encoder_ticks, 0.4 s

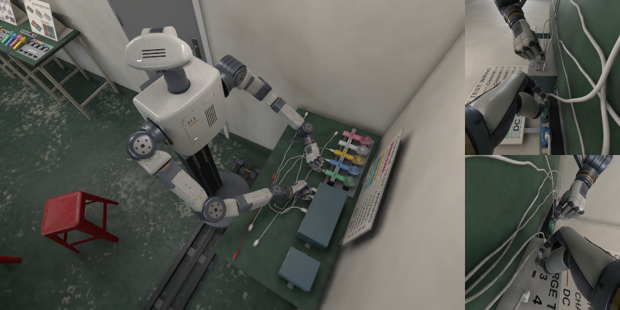R joints 48 -1 -100 57 -38 -9 34, 547 197 50, 78 24 -58, -28 96 2, 2, tips 16 35 124, 16 59 125, 6 45 62, -10 43 56, -22 41 51. L joints -10 37 -7 78 -46 33 19, 508 357 52, 82 5 -57, -26 92 -29, 0, tips 13 -37 124, 17 -57 124, 7 -45 62, -10 -43 56, -22 -41 51. Torso joints 859. Base. Camera 647 -280 1214, -41 30 -86, 73 68 -11
2598,2042,911,2695,1610,1941,2433,2,16,35,124,16,59,125,6,45,62,-10,43,56,-22,41,51,1940,2470,1966,2934,1521,2424,2268,0,13,-37,124,17,-57,124,7,-45,62,-10,-43,56,-22,-41,51,859,0,0,2048

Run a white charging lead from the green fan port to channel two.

2597,2041,913,2691,1608,1945,2433,0,19,68,108,24,21,101,6,45,62,-10,43,55,-21,41,51,1945,2450,1971,2934,1518,2394,2258,0,23,-75,103,23,-22,103,7,-45,62,-11,-44,55,-21,-41,51,859,0,0,2048
